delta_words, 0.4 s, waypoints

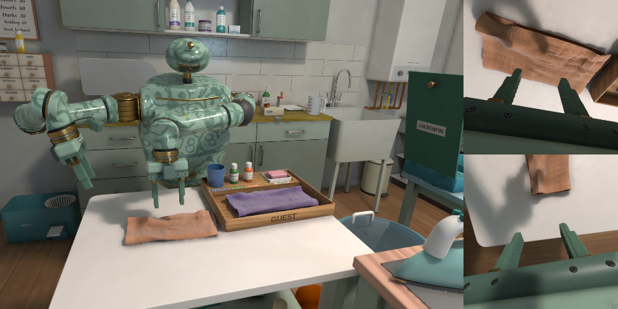R -373 330 718, 28 95 10, 33 0 -94, 60. L -166 407 748, 6 98 -16, 94 0 34, 61. Base. Camera 495, 1 32 95, 100 -4 0

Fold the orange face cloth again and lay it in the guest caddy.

R right 0 tipaway 0 L right 5 down 67 near 4 cw 3 B500500500
